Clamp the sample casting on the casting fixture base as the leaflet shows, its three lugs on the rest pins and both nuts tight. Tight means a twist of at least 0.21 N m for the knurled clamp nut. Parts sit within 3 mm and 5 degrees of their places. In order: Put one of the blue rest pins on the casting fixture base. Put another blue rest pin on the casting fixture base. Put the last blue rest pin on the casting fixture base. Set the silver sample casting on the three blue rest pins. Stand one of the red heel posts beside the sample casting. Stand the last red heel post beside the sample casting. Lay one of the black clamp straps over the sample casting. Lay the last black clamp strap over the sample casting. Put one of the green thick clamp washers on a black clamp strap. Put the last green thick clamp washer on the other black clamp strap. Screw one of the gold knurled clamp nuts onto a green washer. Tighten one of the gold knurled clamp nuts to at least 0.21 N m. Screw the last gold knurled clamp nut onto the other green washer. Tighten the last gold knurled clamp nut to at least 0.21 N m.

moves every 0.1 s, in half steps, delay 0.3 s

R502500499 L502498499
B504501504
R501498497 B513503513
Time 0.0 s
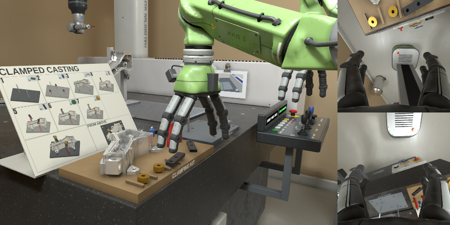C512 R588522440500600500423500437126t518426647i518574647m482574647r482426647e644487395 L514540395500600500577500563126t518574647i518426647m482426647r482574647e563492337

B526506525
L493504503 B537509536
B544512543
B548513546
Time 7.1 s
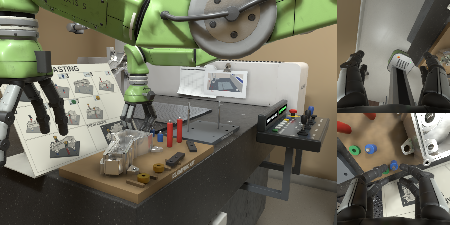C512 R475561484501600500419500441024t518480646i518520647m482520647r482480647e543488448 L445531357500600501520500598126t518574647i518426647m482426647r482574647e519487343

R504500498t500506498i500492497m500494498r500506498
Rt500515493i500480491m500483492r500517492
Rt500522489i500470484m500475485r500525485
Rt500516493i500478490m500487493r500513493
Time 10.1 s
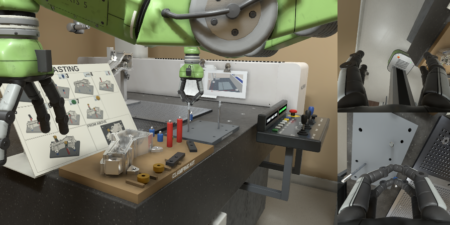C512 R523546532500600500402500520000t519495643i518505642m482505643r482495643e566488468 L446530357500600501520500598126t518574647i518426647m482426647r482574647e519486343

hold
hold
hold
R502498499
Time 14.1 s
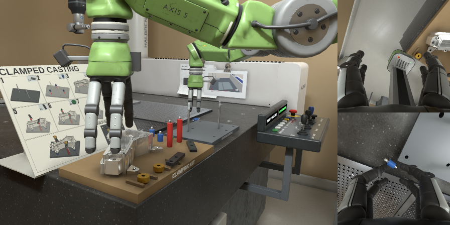C512 R529558571500600500496500400026t519479646i518521647m482521646r482479646e577487510 L476531371500600500500500600126t518574647i518426647m482426647r482574647e551486372

R517512514502444499500
R514512511500462500500
R509510507501478502500
R506508499500490500500
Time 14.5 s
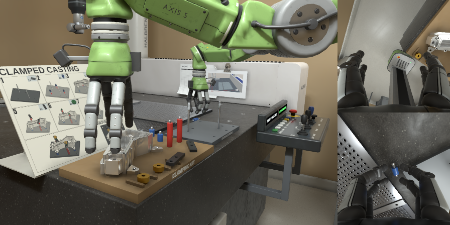C512 R533561575500600500554500416026t519479646i518521647m482521646r482479646e578485513 L476531371500600500500500600126t518574647i518426647m482426647r482574647e551486372

R504502498502496499500
hold
R501498497
hold
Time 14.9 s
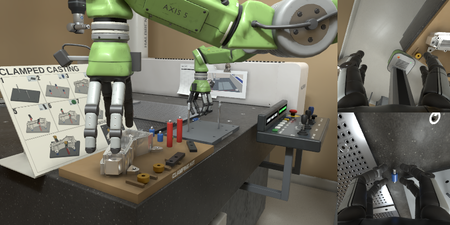C512 R535563577500600499570500428026t519479646i518521647m482521646r482479646e579485515 L476531371500600500500500600126t518574647i518426647m482426647r482574647e551486372

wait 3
R500498496
hold
hold
R501498497
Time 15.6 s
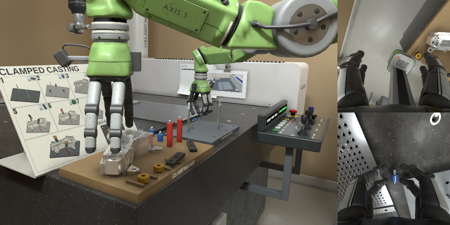C512 R535563577500600500570500429026t519479646i518521647m482521646r482479646e579485514 L476531371500600500500500600126t518574647i518426647m482426647r482574647e551486372

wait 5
R500504496500504500500
R502510495500506500500
R502518495
R501524497
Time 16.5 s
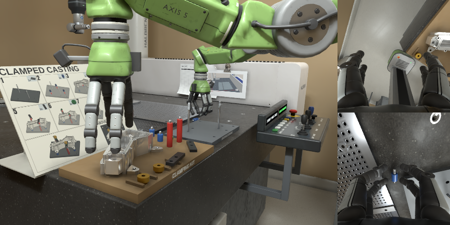C512 R535564576500600500570500428026t519479646i518521647m482521646r482479646e579485514 L476531371500600500500500600126t518574647i518426647m482426647r482574647e551486372

R502522499
R501516497
R501508497
R502502499
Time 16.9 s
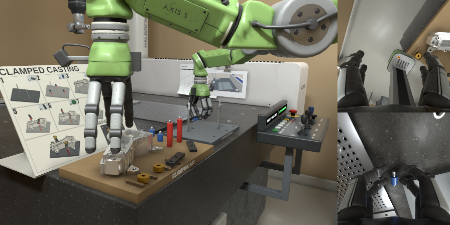C512 R535568576500600500568500427026t519479646i518521647m482521646r482479646e578486515 L476531371500600500500500600126t518574647i518426647m482426647r482574647e551486372

R504500498
hold
hold
R501498497t500502500i500498500m500498500r500502500
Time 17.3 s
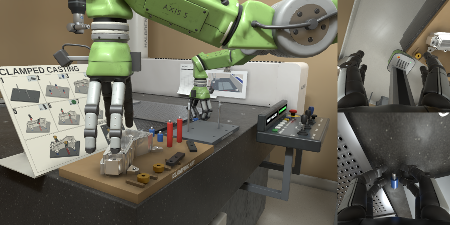C512 R535570576500600500568500427026t519479646i518521646m482521646r482479646e578486515 L476531371500600500500500600126t518574647i518426647m482426647r482574647e551486372

Rt500508500i500492500m500492500r500508500
Rt500501500i500498500m500498500r500502500
Rt500505498i500491497m500492497r500509497
Rt500510496i500485494m500484494r500516494
Rt500514495i500480492m500480492r500520492
Ri500486494
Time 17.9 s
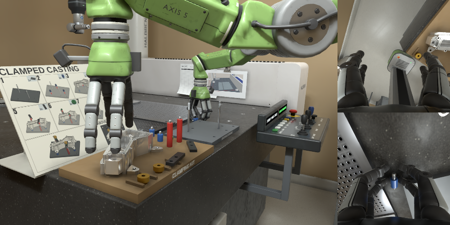C512 R535570576500600500568500427017t519484646i518517647m482517647r482483647e578486515 L476531371500600500500500600126t518574647i518426647m482426647r482574647e551486372

Rt500505498i500492497
Rt500498501i500502501m500491497r500509497
Rt500494502i500508503m500497499r500503499
Rt500495502
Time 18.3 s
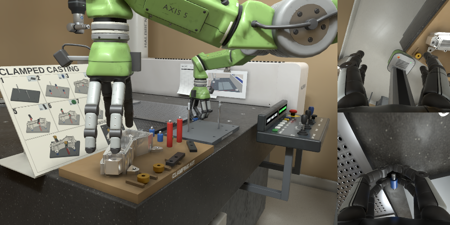C512 R535571576500600500568500427000t519492643i518504642m482515646r482485646e578486515 L476531371500600500500500600126t518574647i518426647m482426647r482574647e551486372

Rt500499501i500503501m500493498r500507498
Rt500506498i500492497m500485495r500515495
Rt500510496i500486494m500481492r500519492
Rm500481492
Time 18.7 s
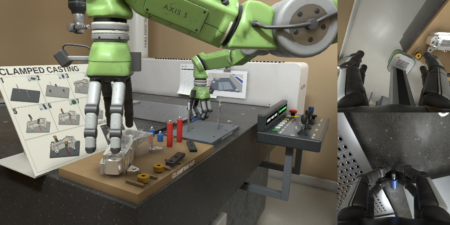C512 R535570576500600500568500427007t519487645i518511644m482516646r482484646e578486515 L476531371500600500500500600126t518574647i518426647m482426647r482574647e551486372

Rt500502499i500496499m500485494r500515494
Rt500495502i500507503m500496499r500504499
Rt500494502i500508503m500497499r500503499
hold
Rt500503499i500497499m500489496r500511496
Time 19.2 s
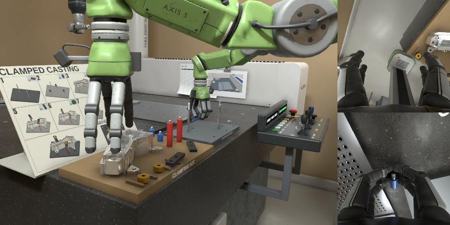C512 R535571576500600500568500427000t519492644i518505642m482515646r482485646e578486515 L476531371500600500500500600126t518574647i518426647m482426647r482574647e551486372

Rt500509496i500487494m500482492r500518492
Rt500510496i500486494m500481492r500519492
Rt500506497m500481492
Rt500499501i500502501m500490497r500509497
